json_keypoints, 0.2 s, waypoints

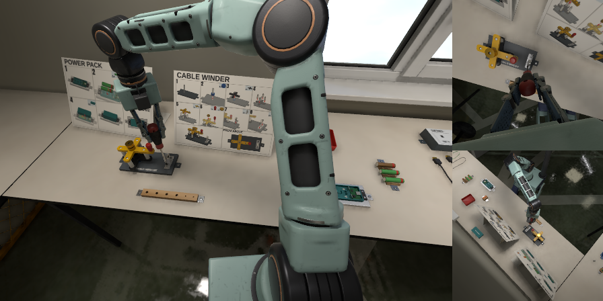R 450 330 997, 0 0 -100, 40 -92 -1, 30. Base. Camera -3 130 1427, 65 -4 -76, -6 -100 0
{"arm": {"points": [450.2, 329.0, 1116.8, 439.7, 352.7, 996.9, 459.9, 306.5, 996.6]}, "base": [0.0, 0.0, 0.000]}

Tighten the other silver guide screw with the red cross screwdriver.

{"arm": {"points": [450.8, 329.1, 1109.5, 445.4, 339.6, 989.6, 453.9, 319.9, 989.4]}, "base": [0.1, -0.3, 0.000]}
